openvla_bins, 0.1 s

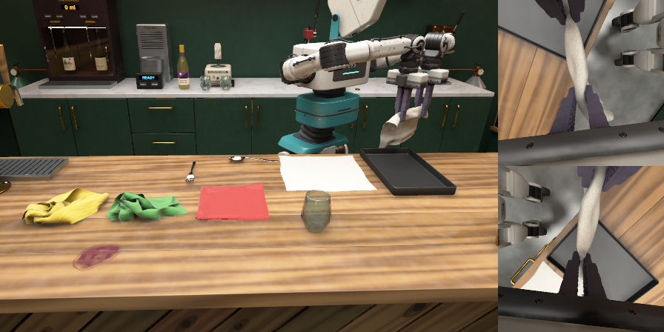R 553 -176 1340, -1 92 40, 61 32 -73, 8. L 660 -207 1409, -1 92 40, -58 -33 74, 19. Base. Camera 1463, 1 -91 -40

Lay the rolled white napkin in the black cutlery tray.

128 128 128 128 128 128 14 128 128 128 128 128 128 29 128 128 127
